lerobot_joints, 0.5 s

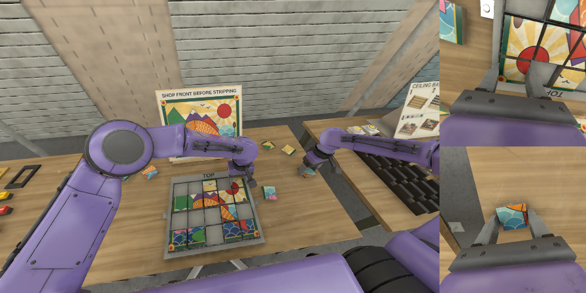R joints 154 64 -3 103 -52 -66 21, 435 -473 21, 0 0 -100, -16 99 0, 62. L joints 115 -17 53 77 -32 -67 92, 424 -136 32, 0 0 -100, 1 100 0, 55. Torso joints 742. Base. Camera 128 -12 605, 66 -10 -75, -15 -99 0
{"right_j1.pos": 153.9, "right_j2.pos": 63.9, "right_j3.pos": -2.9, "right_j4.pos": 103.0, "right_j5.pos": -52.4, "right_j6.pos": -65.8, "right_j7.pos": 21.0, "right_grip.pos": 66, "left_j1.pos": 115.4, "left_j2.pos": -17.4, "left_j3.pos": 52.8, "left_j4.pos": 77.3, "left_j5.pos": -31.5, "left_j6.pos": -67.1, "left_j7.pos": 91.5, "left_grip.pos": 59, "t1.pos": 741.5, "forward.pos": 0.0, "left.pos": 0.0, "turn_left.pos": 0.0}

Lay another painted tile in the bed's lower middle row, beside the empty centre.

{"right_j1.pos": 160.1, "right_j2.pos": 62.4, "right_j3.pos": -5.6, "right_j4.pos": 105.4, "right_j5.pos": -49.8, "right_j6.pos": -68.7, "right_j7.pos": 20.4, "right_grip.pos": 49, "left_j1.pos": 117.8, "left_j2.pos": -15.0, "left_j3.pos": 53.8, "left_j4.pos": 80.3, "left_j5.pos": -31.0, "left_j6.pos": -67.4, "left_j7.pos": 90.8, "left_grip.pos": 75, "t1.pos": 741.6, "forward.pos": -0.1, "left.pos": 0.0, "turn_left.pos": 0.0}
